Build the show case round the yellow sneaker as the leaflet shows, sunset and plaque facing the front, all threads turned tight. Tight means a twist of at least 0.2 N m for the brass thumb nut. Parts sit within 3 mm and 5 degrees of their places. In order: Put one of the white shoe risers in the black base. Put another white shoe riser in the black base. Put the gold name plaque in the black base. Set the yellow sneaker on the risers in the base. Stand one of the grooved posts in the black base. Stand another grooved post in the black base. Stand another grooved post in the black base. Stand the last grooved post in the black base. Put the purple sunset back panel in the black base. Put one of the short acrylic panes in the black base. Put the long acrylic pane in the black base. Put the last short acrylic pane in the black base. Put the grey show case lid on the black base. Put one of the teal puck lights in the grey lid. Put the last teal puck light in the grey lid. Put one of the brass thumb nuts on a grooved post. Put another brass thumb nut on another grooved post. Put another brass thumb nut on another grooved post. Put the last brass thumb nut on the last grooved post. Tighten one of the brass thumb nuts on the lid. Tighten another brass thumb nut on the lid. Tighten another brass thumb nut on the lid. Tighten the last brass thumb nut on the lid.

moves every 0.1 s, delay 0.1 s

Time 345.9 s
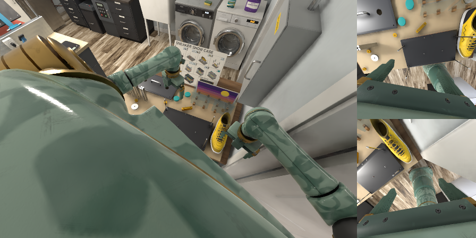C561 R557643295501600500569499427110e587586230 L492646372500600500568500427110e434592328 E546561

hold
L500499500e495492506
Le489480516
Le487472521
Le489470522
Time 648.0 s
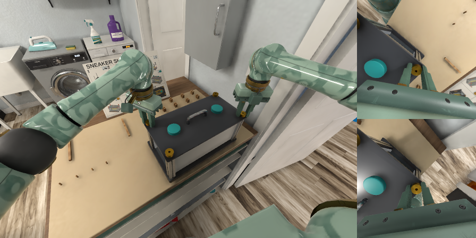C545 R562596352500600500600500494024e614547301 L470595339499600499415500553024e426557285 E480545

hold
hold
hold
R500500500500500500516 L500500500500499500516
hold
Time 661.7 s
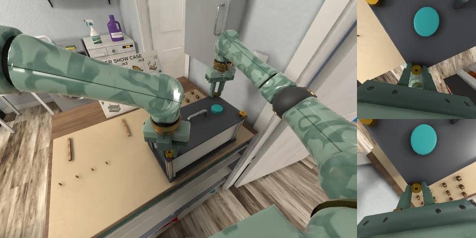C545 R542595385500600500400500497026e577558324 L491595306500600501593500464026e426515282 E480545

R500500498500552500500 L500500499500553500500
R499500498499552501500 L500501499500553500500
R499500498499552501500 L499501499500553500500
R499500499500552501500 L499501499500553500500
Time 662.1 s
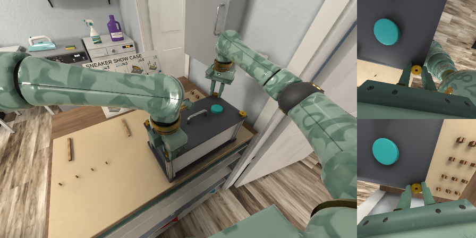C545 R542595385500600500421500561026e578555324 L491595306501600500547500412026e423523284 E480545

R499501499500552500500 L499501499500553500500
R498501499500552500500 L499501499500553500500
R498501499500552501500 L499501499500554500500
R498501500500552501500 L499501499500554500500
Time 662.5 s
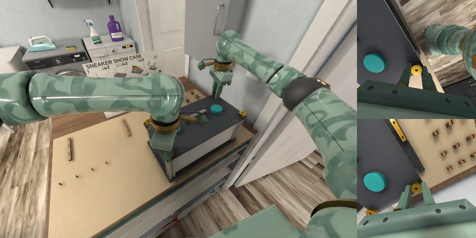C545 R542595385500600500487500599026e580552324 L491595306501600499470500405026e421532285 E480545

R498501500499552501500 L499501500500553500500
R498501500499553501500 L499501500500553500500
R498501500500552500500 L499501500500553500500e501524500
R498501501500552500500 L499501500500553500500
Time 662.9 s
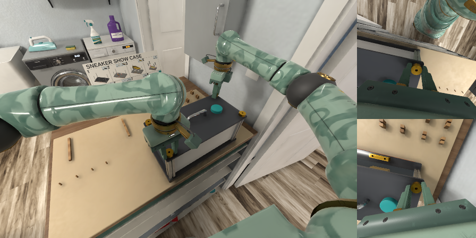C545 R542595385500600500569500572026e581549324 L491595306500600499406499465026e421544286 E480545

R498501501500552500500 L499501500500554500500
R499501501500552500500 L499501500500554500500
R499501501500552500500 L499501500500553500500
R499501501500552500500 L499501499500553500500e505524498
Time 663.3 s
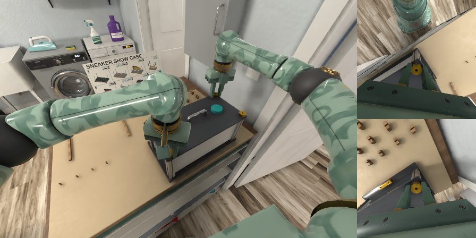C545 R542595385500600500599499512026e581546325 L491595307499600500406499535026e422550286 E480545

R500501501500553500500 L499501499500554500500
R500501501500553500500 L499502499500554500500
R500502501500552500500 L499502499500553500500e504514497
R500502501500552500500 L500502499499553500500
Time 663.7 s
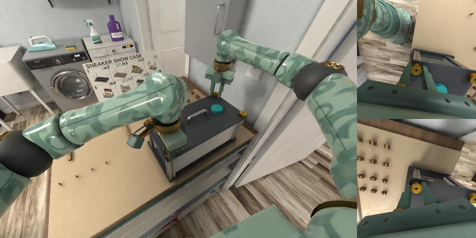C545 R541595385500600500572500431026e581542324 L491594306499600501469499595026e425560284 E480545

R501502500500551500500 L500502499499552500500
R501502500500546500500 L500502499499547500500
R501502500500537499500 L500502499499538500500
R501502499500522499500 L500502499500522500500
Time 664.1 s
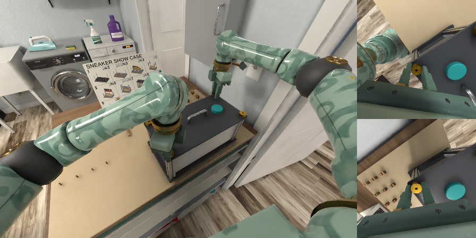C545 R541595385500600500516500401026e582540324 L491595307499600501534499594026e427565283 E480545

L499502498500508500500
hold
hold
R500499499500500500500 L500500499500500500500
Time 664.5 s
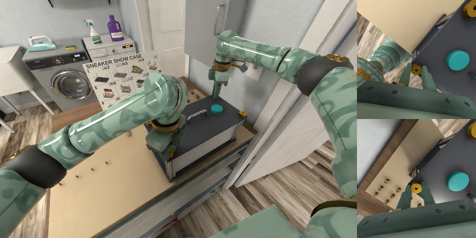C545 R541595385500600500496500400026e581540324 L491595307500600501553499585026e428566282 E480545

hold
hold
hold
R500499499500500500500 L500499499500500500500
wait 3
R501500499500488500514 L500500499499488500514
R501501499500476500500 L500501498499475500500
R501501499500464500500 L500501499500463500500
